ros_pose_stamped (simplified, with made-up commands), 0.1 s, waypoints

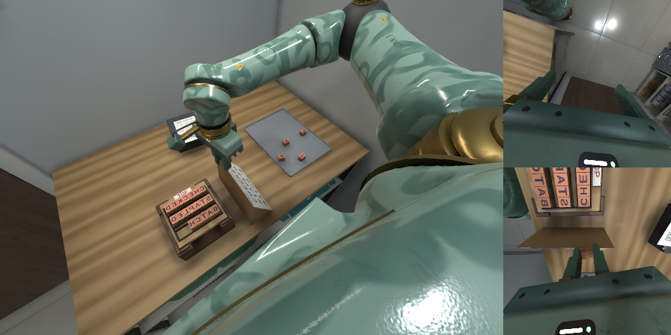R 401 -179 149, 0 -1 -100, 99 13 0, 21. L 334 461 348, 0 0 -100, 0 100 0, 110. Base. Head -40 56. Camera 129 -46 560, 43 -36 -83, -65 -76 0
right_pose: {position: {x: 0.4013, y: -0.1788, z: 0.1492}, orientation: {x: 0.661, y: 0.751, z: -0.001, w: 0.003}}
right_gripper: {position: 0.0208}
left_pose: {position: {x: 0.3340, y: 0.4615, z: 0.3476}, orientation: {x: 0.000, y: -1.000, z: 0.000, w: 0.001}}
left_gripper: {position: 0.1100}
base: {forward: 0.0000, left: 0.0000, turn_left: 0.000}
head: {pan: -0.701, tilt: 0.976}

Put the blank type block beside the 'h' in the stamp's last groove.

right_pose: {position: {x: 0.3733, y: -0.0931, z: 0.1400}, orientation: {x: 0.675, y: 0.738, z: 0.000, w: -0.002}}
right_gripper: {position: 0.0000}
left_pose: {position: {x: 0.3340, y: 0.4619, z: 0.3477}, orientation: {x: 0.000, y: -1.000, z: 0.000, w: 0.000}}
head: {pan: -0.694, tilt: 0.974}
